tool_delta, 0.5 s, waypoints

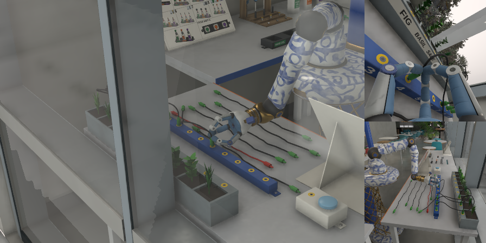R 45 940 1664, -88 13 -45, -45 -49 74, 1, tips 0 -14 133, 4 1 134, -6 4 135. Base. Camera 1013, -2 47 88, 100 5 0

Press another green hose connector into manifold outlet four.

R491500495500499499499t500505496i489495492m510494492 B500500500
